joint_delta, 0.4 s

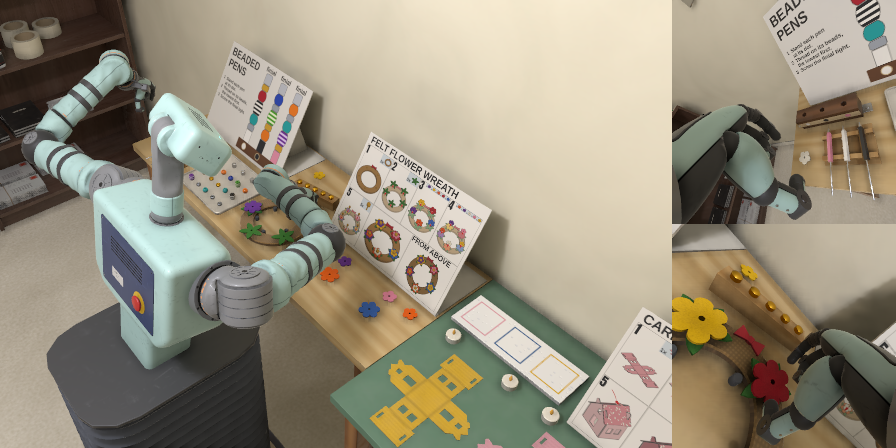R joints 88 3 -72 73 65 -105 122, 528 155 33, 4 0 -100, 100 -3 4, 32, tips 13 9 91, 13 70 92, 5 37 62. L joints -34 77 67 101 101 -95 56, 342 650 225, 0 0 -100, -80 -60 0, 31, tips 13 -10 91, 13 -69 92, 5 -36 63. Torso joints 173. Base. Camera -312 -992 1253, 48 57 -66, 77 -64 0

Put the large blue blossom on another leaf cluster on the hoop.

R495629521708563463470501t500499500i500501500m500500499 L500500499501499501501501t500499500i500501500m500500500 B500500500
